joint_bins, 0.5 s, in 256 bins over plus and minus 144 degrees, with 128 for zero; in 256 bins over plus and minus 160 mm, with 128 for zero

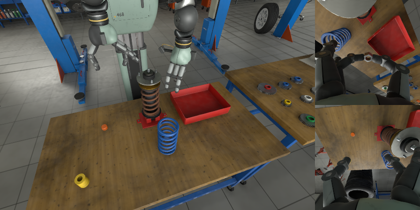R joints 133 33 -117 121 -71 29 85, 444 -151 394, 0 -1 -100, 0 100 -1, 86, tips 0 -53 145, 23 103 129, 0 51 147, -23 103 129. L joints 119 24 -119 106 -67 21 122, 511 119 312, -1 0 -100, -69 73 1, 14, tips 0 18 129, 23 -77 145, 0 -14 130, -23 -77 145. Torso joints 770. Base. Camera 990 -126 686, -67 20 -72, 30 95 -2

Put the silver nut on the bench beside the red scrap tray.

132 113 134 117 128 138 134 177 128 128 128 128 128 128 128 128 128 128 128 128 119 136 124 118 131 121 113 0 128 128 128 128 128 128 128 127 129 128 128 128 127 128 128 128
